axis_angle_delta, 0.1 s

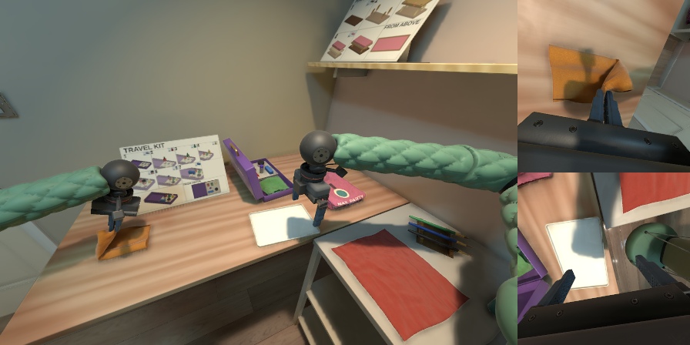R 521 -218 152, 0 0 -100, -98 -20 0, 110. L 598 401 81, -8 41 -91, -18 89 42, 4. Base. Camera 148 -12 543, 83 -13 -54, -15 -99 0

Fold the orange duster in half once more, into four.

right position: 0.0 0.0 0.0; rotation: 0.96 -0.04 -0.29 0.1
left position: 0.9 -4.1 -1.8; rotation: 0.98 0.22 0.00 7.2; gripper: 0.7
base: 0.0 0.0 0.0
